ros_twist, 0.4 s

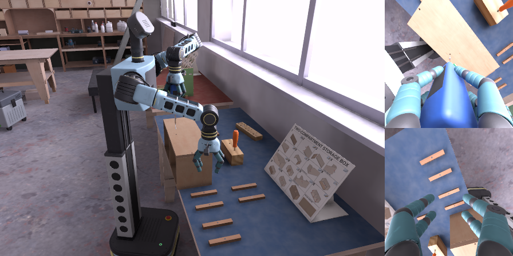R 467 -479 1115, 0 0 -100, -100 2 0, 50, tips 19 -34 131, 19 33 131, -19 33 131, -19 -33 131. L 260 -89 1260, -4 0 -100, 92 -40 -3, 17, tips 19 16 129, 19 -17 130, -19 -17 130, -19 17 130. Base. Camera 534 -1419 1735, -12 89 -43, 99 14 -1

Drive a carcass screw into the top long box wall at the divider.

right_twist: {linear: {x: 0.000, y: 0.000, z: 0.000}, angular: {x: 0.00, y: 0.00, z: 0.00}}
right_gripper: {position: 0.051}
right_thumb: {thumb_x: 0.000, thumb_y: 0.000, thumb_z: 0.000}
right_index: {index_x: 0.000, index_y: 0.000, index_z: 0.000}
right_middle: {middle_x: 0.000, middle_y: 0.000, middle_z: 0.000}
right_ring: {ring_x: 0.000, ring_y: 0.000, ring_z: 0.000}
left_twist: {linear: {x: 0.001, y: 0.003, z: -0.022}, angular: {x: 0.00, y: 0.00, z: 0.00}}
left_gripper: {position: 0.002}
left_thumb: {thumb_x: 0.000, thumb_y: 0.000, thumb_z: 0.000}
left_index: {index_x: 0.000, index_y: 0.000, index_z: 0.000}
left_middle: {middle_x: 0.000, middle_y: 0.000, middle_z: 0.000}
left_ring: {ring_x: 0.000, ring_y: 0.000, ring_z: 0.000}
cmd_vel: {linear: {x: 0.000, y: 0.000}, angular: {z: 0.000}}
